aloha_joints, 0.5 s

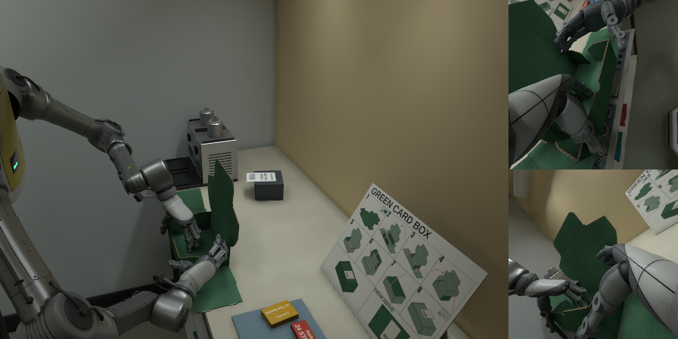R joints 24 47 -73 93 51 37 67, 537 -97 903, 1 100 -8, 97 1 25, 104, tips 7 -25 126, 25 128 125, 6 128 125, -10 129 121. L joints 41 36 -74 112 32 -66 38, 503 43 850, -13 16 -98, -67 71 20, 102, tips 9 8 133, 25 -109 135, 7 -109 135, -12 -110 132. Torso joints 841. Base. Camera 376 -1119 1651, 29 85 -43, 95 -32 -1
[0.710, 0.632, -1.285, 1.959, 0.562, -1.149, 0.668, 0.98, 0.009, 0.008, 0.133, 0.025, -0.109, 0.135, 0.007, -0.109, 0.135, -0.012, -0.110, 0.132, 0.414, 0.817, -1.280, 1.620, 0.889, 0.638, 1.172, 1.00, 0.007, -0.025, 0.126, 0.025, 0.128, 0.125, 0.006, 0.128, 0.125, -0.010, 0.129, 0.121, 0.841, 0.000, 0.000, 0.000]

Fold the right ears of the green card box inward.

[0.727, 0.618, -1.297, 1.919, 0.614, -1.162, 0.649, 1.00, 0.009, 0.007, 0.134, 0.025, -0.110, 0.135, 0.006, -0.126, 0.134, -0.012, -0.110, 0.132, 0.433, 0.810, -1.294, 1.593, 0.900, 0.628, 1.209, 1.00, 0.007, -0.012, 0.130, 0.025, 0.120, 0.129, 0.006, 0.123, 0.128, -0.012, 0.124, 0.125, 0.840, 0.000, 0.000, 0.000]
